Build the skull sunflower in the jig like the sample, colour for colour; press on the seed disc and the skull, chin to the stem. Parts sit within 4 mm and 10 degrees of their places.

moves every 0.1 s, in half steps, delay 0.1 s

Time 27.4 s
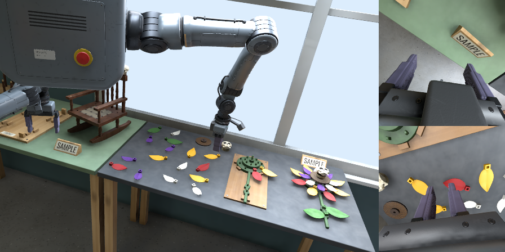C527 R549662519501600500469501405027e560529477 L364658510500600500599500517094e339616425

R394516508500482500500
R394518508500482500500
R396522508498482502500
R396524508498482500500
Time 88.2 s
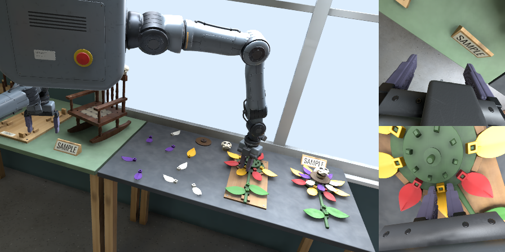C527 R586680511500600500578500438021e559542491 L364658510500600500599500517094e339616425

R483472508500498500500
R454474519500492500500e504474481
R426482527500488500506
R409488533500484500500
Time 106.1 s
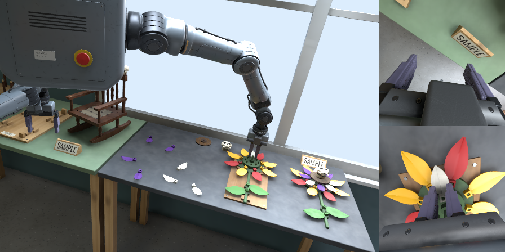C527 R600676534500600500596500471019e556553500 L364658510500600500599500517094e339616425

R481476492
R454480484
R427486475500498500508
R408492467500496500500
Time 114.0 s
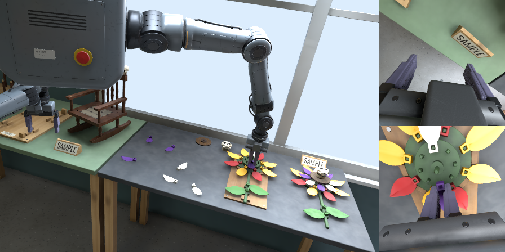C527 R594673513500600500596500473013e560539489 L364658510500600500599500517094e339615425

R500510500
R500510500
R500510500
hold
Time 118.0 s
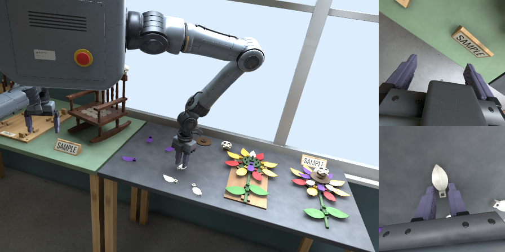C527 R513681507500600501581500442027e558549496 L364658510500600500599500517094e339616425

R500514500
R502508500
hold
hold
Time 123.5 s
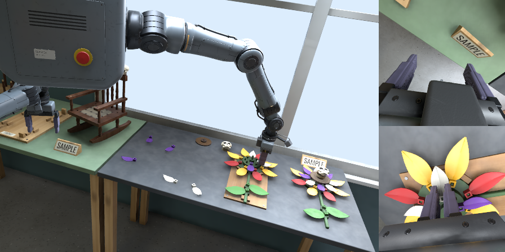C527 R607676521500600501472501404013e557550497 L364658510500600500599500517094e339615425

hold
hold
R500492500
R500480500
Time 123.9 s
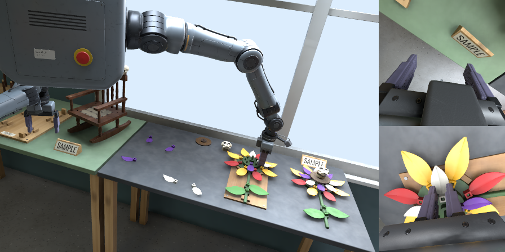C527 R607676521500600501472501404019e557550497 L364658510500600500599500517094e339615425

R493466495500502500500
R477452486500504500500
R455454472498510500508
R432466459498520500500
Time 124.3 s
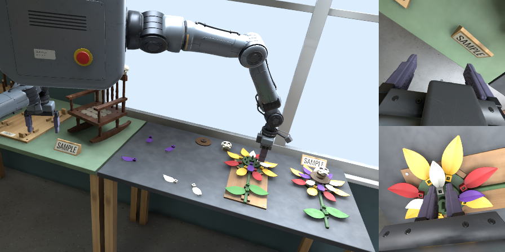C527 R605669519500600501470501405019e559542491 L364658511500600500599500517094e339615425

R417480452500526502500e505450431
R412492448500528502500e500458440
R412502448500528500500e497468452
R412506446500528500500
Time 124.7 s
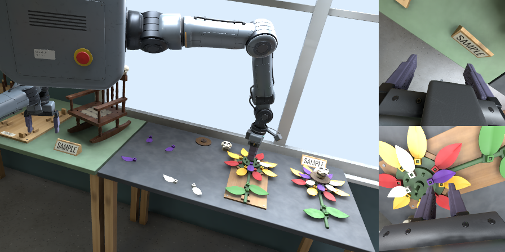C527 R588664509500600500453500411027e560531477 L364658510500600500599500517094e339616425

R412510448500528502500
R412514448500528502500
R412516448500528502500
R414518448500528500500
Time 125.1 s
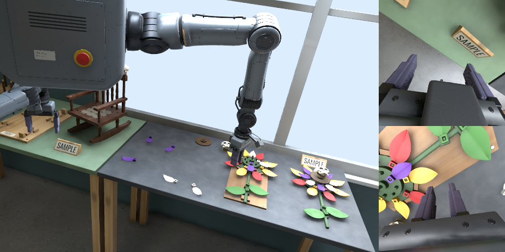C527 R569666498500600500435501424027e560526470 L364658510500600500599500517094e339616425

R417520450500528500500e501506488
R417524450500526502500e503512508
R417526450500526502500e504518544
R417528450500526500500e504528566
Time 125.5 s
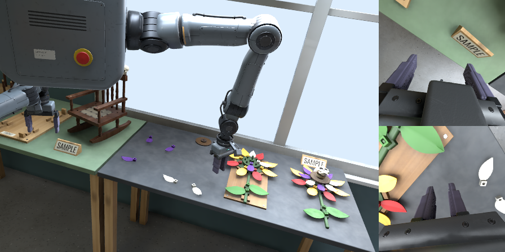C527 R550670486500600500421501439027e560527469 L364658510500600500599500517094e339616425

R423530455500524500500e503544566
R436530462500518500500e500550556
R455526472500510500500e500546542
R474524484e499534528
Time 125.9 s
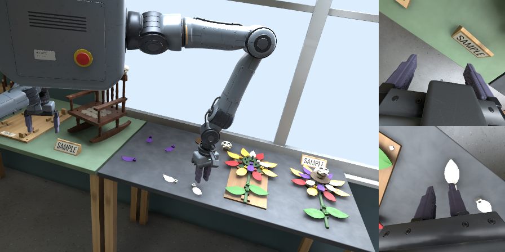C527 R533677476500600500411501454027e560536483 L364658510500600500599500517094e339616425

R487516493e497524514
R496506496e498510504
Re502500504
hold
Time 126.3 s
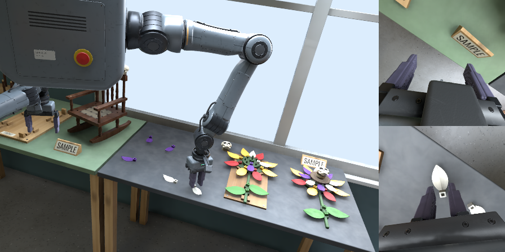C527 R529680474501600500410501456027e560542487 L364658510500600500599500517094e339616425

hold
hold
R498510502
R498520504500502500500
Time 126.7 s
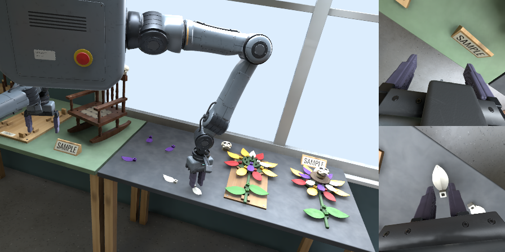C527 R529680474500600500410501456027e560542487 L364658510500600500599500517094e339616425

R498520502
R500514500
R502508500
hold
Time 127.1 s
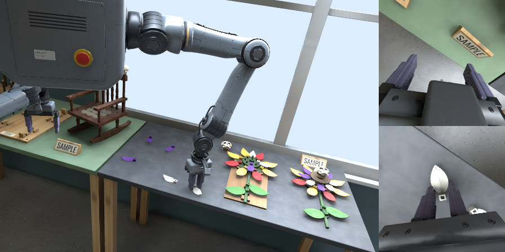C527 R529684475500600500410501456027e559546489 L364658510500600500599500517094e339616425

R500500500
R500500500500500500483
hold
hold
hold
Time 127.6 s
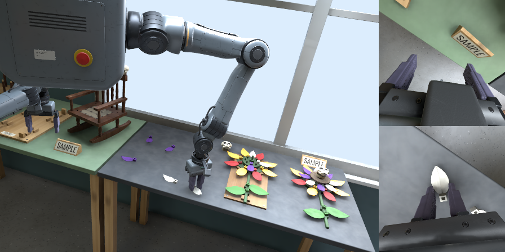C527 R529685475500600500410501456023e559546489 L364658510500600500599500517094e339616425

hold
R500500500500500500496
R500498500
R504488502500500500496
R513478507500500500504
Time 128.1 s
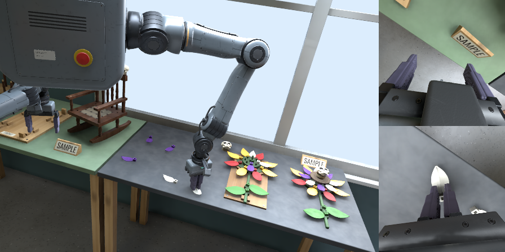C527 R529684475500600500410501456013e559546489 L364658510500600500599500517094e339616425

R532472517
R551472529
R570472537500498500500
R579472542
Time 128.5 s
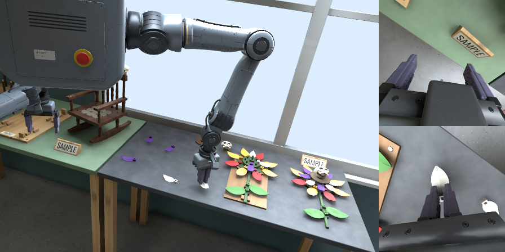C527 R538678479500600500410501456013e560537485 L364658510500600500599500517094e339616425

R585474546500498500500
R585478548
R585480548500498500500
R587482546
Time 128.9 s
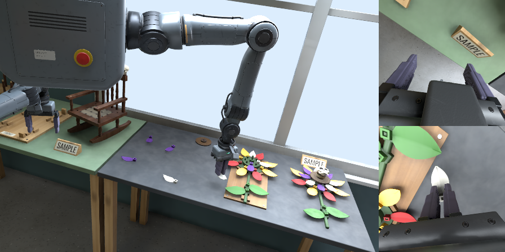C527 R556673490500600500411500455013e560528480 L364658510500600500599500517094e339616425

R587486546500498500500
R587486548
R587488548
R587492546500498498500
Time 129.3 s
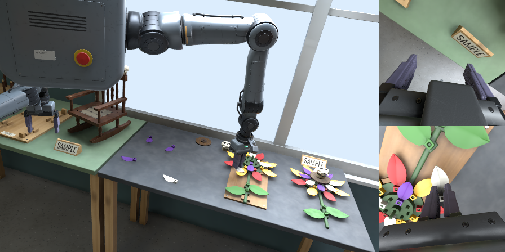C527 R576669500500600500411500454013e560527481 L364658510500600500599500517094e339616425

R585496546
R585500546500498500500
R574506541
R559512532
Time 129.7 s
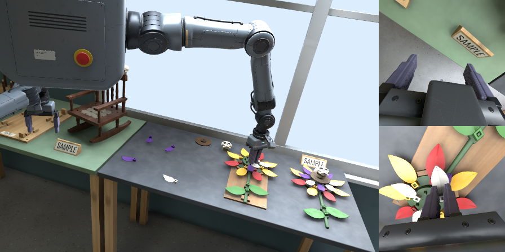C527 R595669510500600500412500452013e560533485 L364658510500600500599500517094e339616425

R536518521
R517518510
R506512503
hold
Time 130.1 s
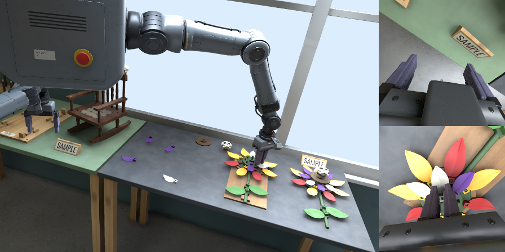C527 R602672514500600500412500452013e560541490 L364658510500600500599500517094e339616425

hold
hold
R500502500500498500500
R498504502500496500500
R498506502
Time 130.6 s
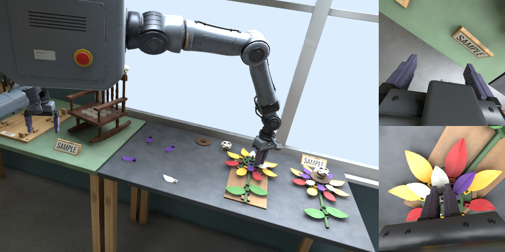C527 R602673514500600500412500452013e559542491 L364658510500600500599500517094e339616425

R500506500
R500508498
R500510500
R500512500
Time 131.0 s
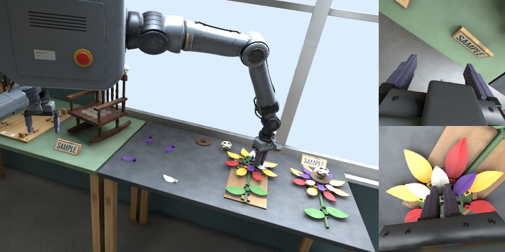C527 R602674514500600500413500451013e559543491 L364658510500600500599500517094e339616425

R500510500
R500506500
hold
hold
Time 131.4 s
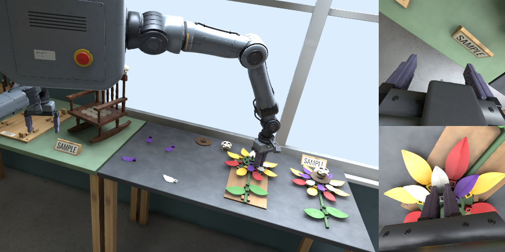C527 R602676514500600500413500451013e559545492 L364658510500600500599500517094e339616425

R500502500500500500510
R500502500500500500506
hold
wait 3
R500496500
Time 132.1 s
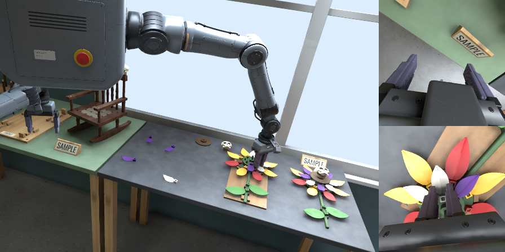C527 R602676514500600500413500451019e559545492 L364658510500600500599500517094e339616425

R498486500
R492476499
R469474489500496500500
R440478480500492500508
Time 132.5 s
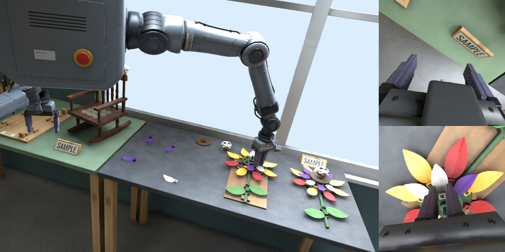C527 R601673514500600500413500451019e559542491 L364658510500600500599500517094e339616425

R415486472500486500500
R402492467500482500500
R400496466500482502500
R398498468498482502500
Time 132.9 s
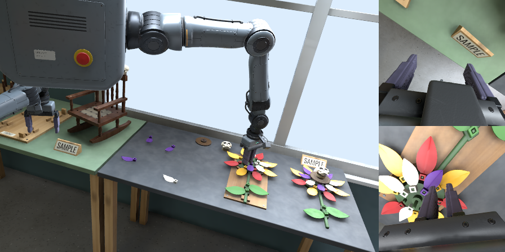C527 R584670508501600501418501442023e560531485 L364658510500600500599500517094e339616425

R398500466498482500500
R398502466500482500500e500490484
R398504466500484502500e501498488
R398506468500484502500e500504502
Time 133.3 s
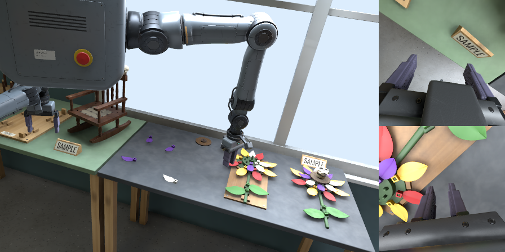C527 R561670501501600500427500432027e560527481 L364658511500600500599500517094e339616425

R398508466500482500500
R398508468500482500500
R398512468500482500500
R400514466500482500500
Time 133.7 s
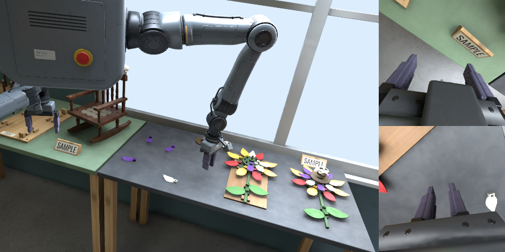C527 R538671494500600500437500423027e560529483 L364658510500600500599500517094e339616425

R400516468500482502500
R405520469500482502500
R417524472500486500500
R434526478500492500500
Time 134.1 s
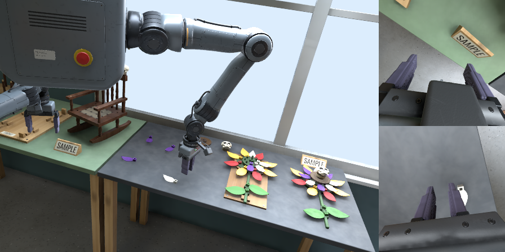C527 R516675486500600500448500414027e560540489 L364658510500600500599500517094e339616425

R458524486
R479520492
R494512497
hold
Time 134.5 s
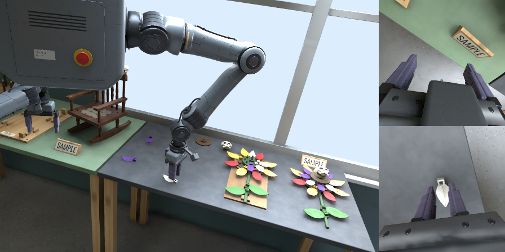C527 R506680483500600500451500413027e558551493 L364658510500600500599500517094e339616425

hold
hold
R498508502500502500500
R498518504500504500500
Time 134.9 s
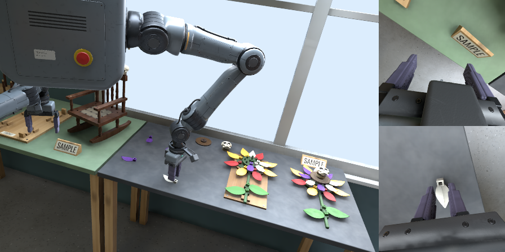C527 R506681483500600500451500413027e558552493 L364658510500600500599500517094e339616425

R500520502
R500516500
hold
R500502500
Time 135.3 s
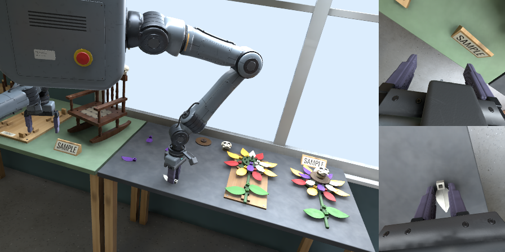C527 R506684483500600500450500414027e557555494 L364658510500600500599500517094e339616425

R500500500500500500483
hold
hold
hold
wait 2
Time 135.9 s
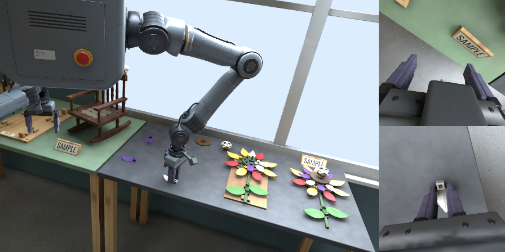C527 R506685483500600500450500414014e557556494 L364658510500600500599500517094e339616425

R502498500500500500496
R506490501500500500496
R515480507500498500504
R536474517500490500500
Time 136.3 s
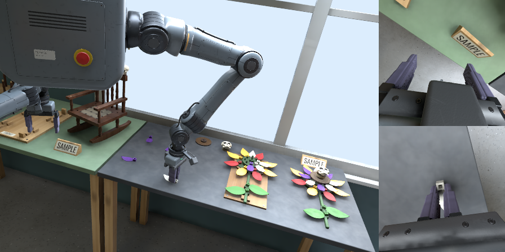C527 R506684483500600500450500414013e557554494 L364658510500600500599500517094e339616425

R559472526500480500500
R578474535500472500500
R590476539500466500500
R594478541500464500500
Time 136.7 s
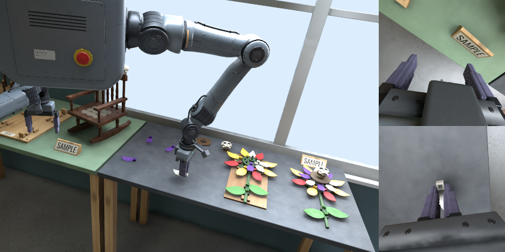C527 R518678489500600500462500407013e560542490 L364658510500600500599500517094e339616425

R594482541500464500500e502458476
R594484541500464500500e500466480
R594486541500462500500e500472482
R594486539500462498500
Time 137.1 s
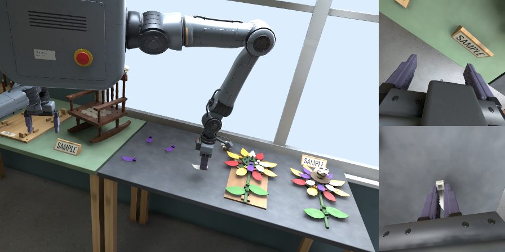C527 R539673498500600500490500401013e560532485 L364658510500600500599500517094e339616425

R595488543500464498500
R594492541500464500500
R594492541500464500500
R592494541500464498500
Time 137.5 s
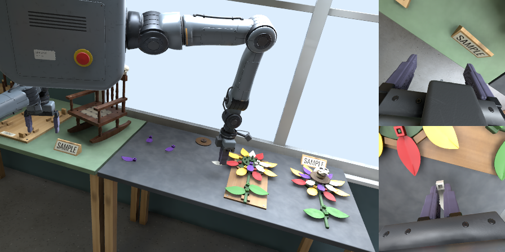C527 R561671507500600500519500402013e560529484 L364658510500600500599500517094e339616425

R590498541500466498500
R580502534500472500500
R565506528500478500500
R544510520500488500500
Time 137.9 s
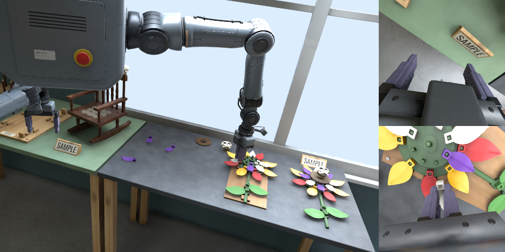C527 R580670516500600500543500410013e560533487 L364658511500600500599500517094e339616425

R523512512
R511508505
R504504500502500498500
hold
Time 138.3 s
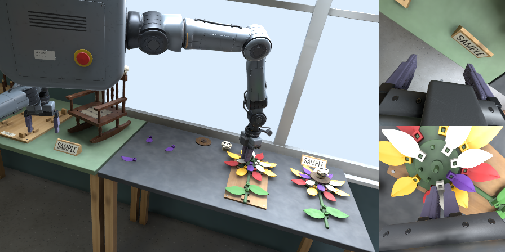C527 R587672519499600500548500412013e560537489 L364658510500600500599500517094e339616425

R500500498500500500500
hold
hold
R498500500
hold
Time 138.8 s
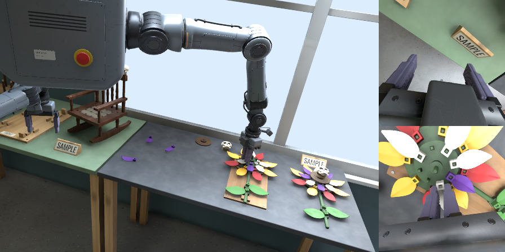C527 R587672518500600500548500412013e560537489 L364658510500600500599500517094e339616425

R498504502
R500508502
R500510500
R498512498
